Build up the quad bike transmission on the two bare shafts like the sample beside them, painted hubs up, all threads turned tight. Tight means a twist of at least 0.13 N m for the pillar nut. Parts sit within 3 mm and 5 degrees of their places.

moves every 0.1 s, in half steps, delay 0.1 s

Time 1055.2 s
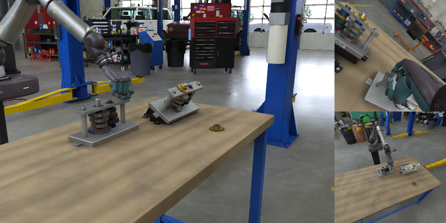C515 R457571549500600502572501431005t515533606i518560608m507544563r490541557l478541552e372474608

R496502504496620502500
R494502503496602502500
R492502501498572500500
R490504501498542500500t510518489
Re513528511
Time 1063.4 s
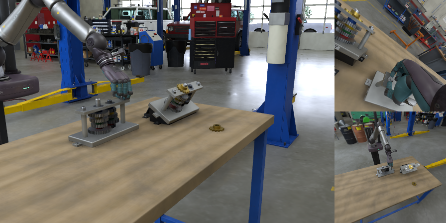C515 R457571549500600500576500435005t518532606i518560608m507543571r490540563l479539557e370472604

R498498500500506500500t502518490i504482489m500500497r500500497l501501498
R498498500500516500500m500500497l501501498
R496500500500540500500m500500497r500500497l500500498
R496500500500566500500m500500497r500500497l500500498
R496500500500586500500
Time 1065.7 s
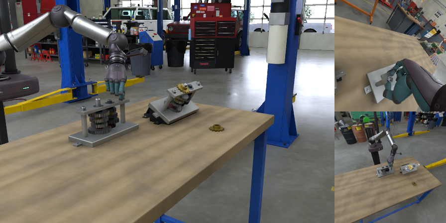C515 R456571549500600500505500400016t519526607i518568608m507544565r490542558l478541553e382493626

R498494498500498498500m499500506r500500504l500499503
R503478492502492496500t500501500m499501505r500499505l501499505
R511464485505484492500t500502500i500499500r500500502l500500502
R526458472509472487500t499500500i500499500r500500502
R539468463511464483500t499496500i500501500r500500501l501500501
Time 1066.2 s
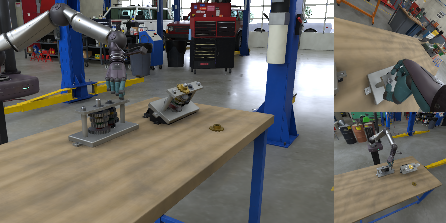C515 R458568548502600502511501401016t517526606i517570607m506544574r490540565l478539558e381489622

R546484458512460481500t499495500i499503500l501500501
R548500456512458479500i500503500
R546512456512458479500t500498500r500500501
R546520458512458479500
R543526462512458479500
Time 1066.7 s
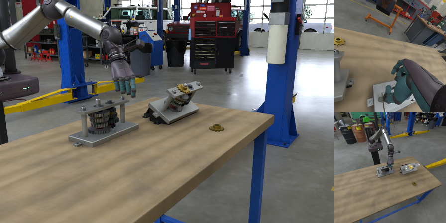C515 R469567540513598513540507409022t516521606i517573607m506544574r490540566l479539559e380484604

R539530463512458479500
R537534463512458479500
R537538463512458479500
R537540465514458479500
R537544465514458479500
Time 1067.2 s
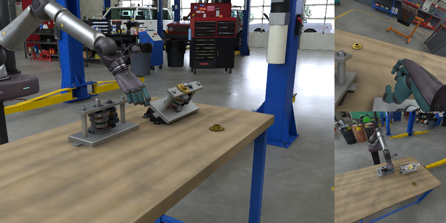C515 R478574533520594527567507426023t517521606i517573607m506544574r490540566l479539559e378489578

R535548467514458479500
R533554469512460479500
R524554472512464481500
R516550479510472483500
R507534489507482489500
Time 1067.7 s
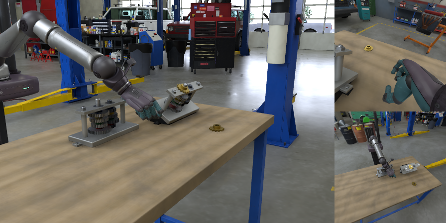C515 R486585527522588541586502449023t517521606i517573607m506544574r490540566l479539559e376508556

hold
hold
hold
hold
B501501500
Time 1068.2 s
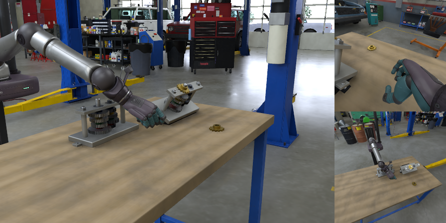C515 R486588526523587544589500454023t517521606i517573607m506544574r490540566l479539559e376512553

R498498500 B506507500
B514516500
B522527500
B529536501
B534542501
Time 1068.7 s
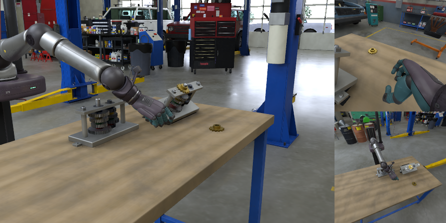C515 R499588530523586545589500454023t517521606i517573607m506544574r490540566l479539559e390513557

B538546500
B540548500
B539548501
B537546501
B534541500
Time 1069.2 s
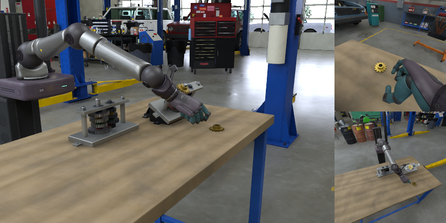C515 R532588540523587545589500454023t517521606i517573607m506544574r490540566l479539559e421512567

B529535500
B522527500
B514517500
B506507500
hold
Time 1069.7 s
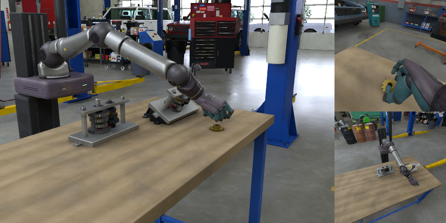C515 R548588545523587544589500454023t517521606i517573607m506544574r490540566l479539559e437511572

hold
hold
hold
hold
hold
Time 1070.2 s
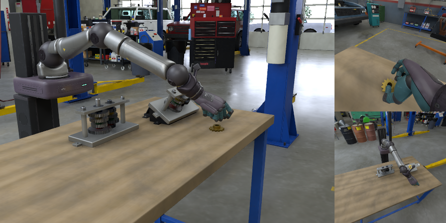C515 R547588545523587545589500454023t517521606i517573607m506544574r490540566l479539559e437512572

hold
R496512500
R494526499
R492536499500498500500
R492538499
R494536499
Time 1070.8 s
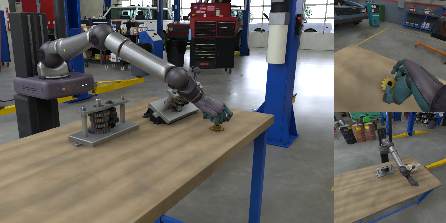C515 R547592545523587545589500454023t517521606i517573607m506544574r490540566l479539559e437515571

R496530500t500505500i500495500
R498518500
R498510502i500495500
Rt501502500i501495500
Ri501495500
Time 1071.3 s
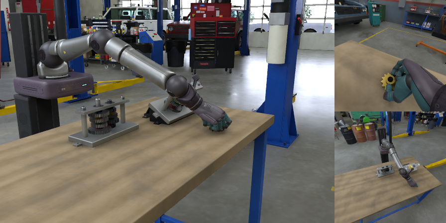C515 R547598544523587545589500455016t517526606i517568608m506544574r490540566l479539559e438518570

Rt501501500i501495500
R496498500t500501499i500497499r500500499
Rt500509497i501492496m500500497r500500497l500500498
Rt501516494i503486492
Rt501517493i503485491m500500497r500500497l501500497
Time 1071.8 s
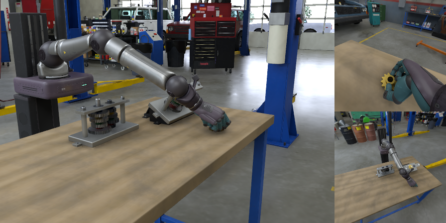C515 R546598545523587545589500455013t518527606i518565608m506544572r490540564l479539558e438518570

Rt501519492i503482491m501500497r500500497
Rm501500497l501501498
Rm500500497r500500497l500500498
Ri504481490m500500497l500500498
hold
R496498500t501519491m500500497r500501497l500501498
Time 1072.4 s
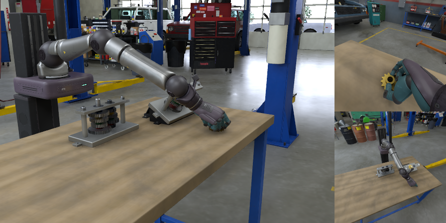C515 R546598544523587545589500455013t518527607i517565608m506544567r490540560l479540554e437518570

hold
Rm500500497l500501498
hold
Rm500501498r500501499l500501498
R496492500
R496484498500502500500
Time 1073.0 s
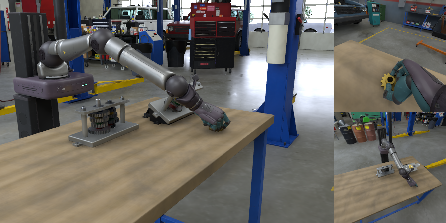C515 R546597544523587545589500455013t518527607i518565608m506545563r490542557l478542551e437518570

R485468487500508500500r499501499
R468454471500516500500
R445440459500526500500
R419432457500534500500
R401430461500540500500
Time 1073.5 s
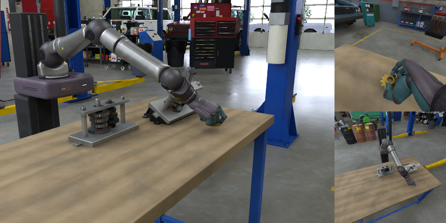C515 R539588538528587541582500443013t518527607i518565608m506545562r489543556l478542550e431504569

R388432468500544500500
R386438476500546500500
R385442480500548500500
R387446484500548500500
R389450486500548502500
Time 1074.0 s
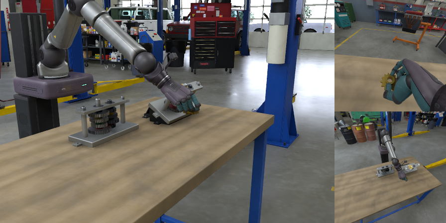C515 R517575532541586529559500419013t518527607i518565608m506545562r489543556l478542550e416478574

R389454488500548502500
R388456490500548500500
R388458490500548500500
R388460492500546500500
R388462492502546500500
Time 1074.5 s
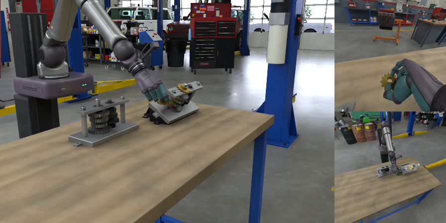C515 R493566529548587513527500404013t518527607i518565608m506545562r489543556l478542550e409463591

R386464492502548500500
R384468492502548500500
R382470494500548500500
R378472492500548500500
R374476491500548502500
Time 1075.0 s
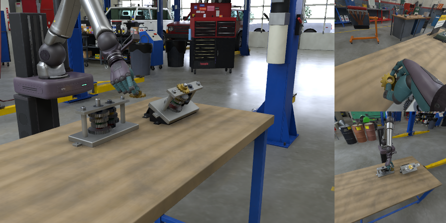C515 R469560527550587497493500400013t518527607i518565608m506545562r489543556l478542550e411458614

R374480489500546500500
R374488489500544500500
R385496488500538500500
R407504488500530502500
R437506491498520502500
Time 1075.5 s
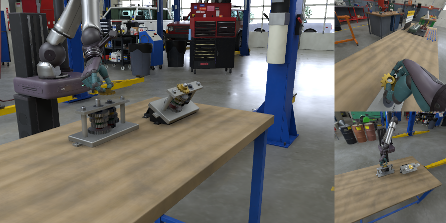C515 R444558524547587482463501407013t518527607i518565608m506545562r489543556l478542550e415460628

R466504495
R484500497500504500500
hold
hold
hold
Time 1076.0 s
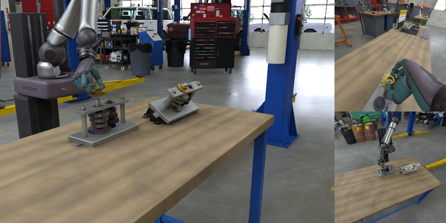C515 R440559523546587480459500409013t518527607i518565608m506545562r489543556l478542550e416461629

R496508500
R496518500
R496524498
R496524498
R496526500500496500500
R496530500500492500500
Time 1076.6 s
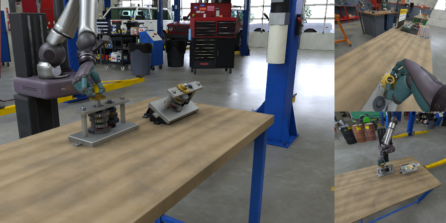C515 R440563523546587480459500409013t518527607i518564608m506545562r489543556l478542550e413459622

R496532498500490500500
R496528500498492500500
R498518500e468490451
Re480494472
R498502500500498498500
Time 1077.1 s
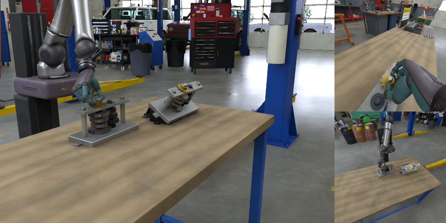C515 R440569523546587481464499407013t518527607i518564608m506545562r489543556l478542550e405456610

Rt500520490
hold
hold
hold
Rt500510496i502490496
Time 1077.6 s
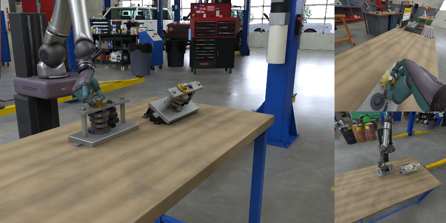C515 R440569523547586482464500407013t518527607i518564608m506545562r489543556l478542550e404455608

Rt501500500i500499500
Rt500498500i500502500
Rt499495501i499504500
Rt498494500i499507499m500499503r500499502l500499501
Rt498495499m500499506r501497503l501498505
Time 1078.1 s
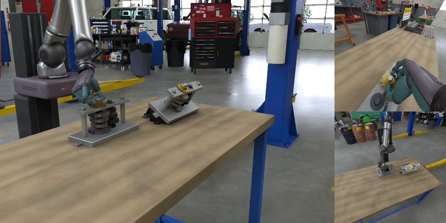C515 R440569523547586482464500407019t518522608i517568608m506545563r489542556l478542551e404455608

Rt499499498r500498506l500499504
Ri500501500m500500506r500499504l501498504
R494492505t500502500i500499500m500500506r500500503l501499504
R489478513t500502500i500499500r500500502l501499504e497494534
R480466522t498491506i498512508m500500503r500500502e489488553
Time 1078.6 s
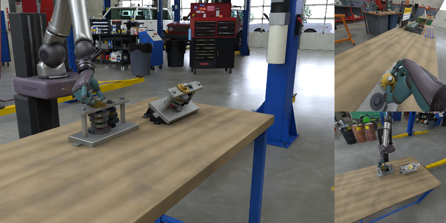C515 R439568524547586482464500407021t517522606i517571608m506544573r490540563l479539558e403455610

R473458530t498488509i498511508r500500502e478484564
R467454533t498489507i499510506r500500502l500500501e474486572
R465454535502500500500i500504502r500500502e483492583
R461454535t500498501e500502596
R457454534t500499501e517514608
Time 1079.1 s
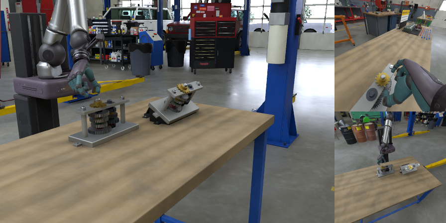C515 R433559530547587482464500407039t515510615i515584616m506544574r490540565l478539559e400453626

R453450532e525524611
R449448532e519526608
R429446538e495522602
R410450543e478520594
R410468541e466510571
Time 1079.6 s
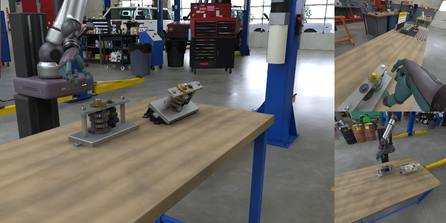C515 R420548538547587482465500406040t515509616i515584616m506544574r490540566l478539559e401457648

R425488534e466504545
R452500520e476498520
Re487498509
hold
hold
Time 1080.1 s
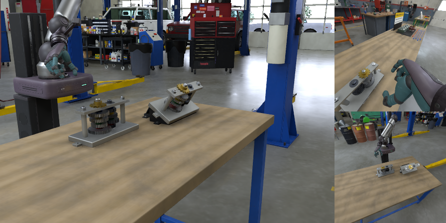C515 R411547543547586482465500406040t515509616i515584616m506544574r490540566l478539559e396458654

hold
hold
R498500500
hold
hold
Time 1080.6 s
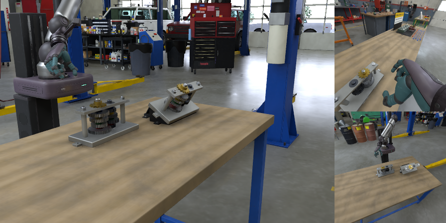C515 R411547543547587482464500407040t515509616i515584616m506544574r490540566l478539559e396458654

hold
hold
hold
hold
hold
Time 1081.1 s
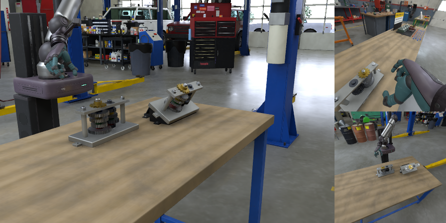C515 R411547543547587482464500407040t515509616i515584616m506544574r490540566l478539559e396458654

done
